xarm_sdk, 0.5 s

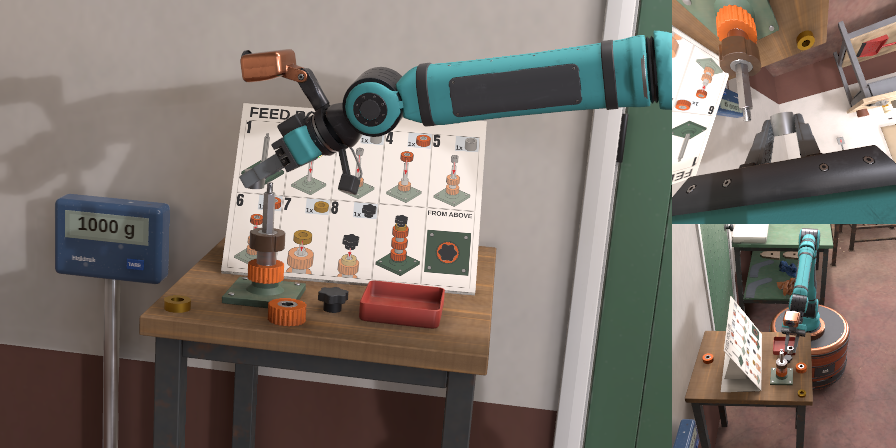R 903 227 199, 80 17 -58, -21 98 0, 29. Base. Camera -6 1515 528, 49 -83 -24, -85 -52 6
arm.set_servo_cartesian([903.3, 226.6, 199.0, -179.6, 54.3, -167.7])
arm.set_gripper_position(221)
base.move(0.0, 0.0, 0.0)

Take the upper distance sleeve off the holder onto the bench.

arm.set_servo_cartesian([900.6, 296.8, 75.6, -180.2, 54.3, -167.8])
arm.set_gripper_position(0)
base.move(0.0, -0.1, 0.0)
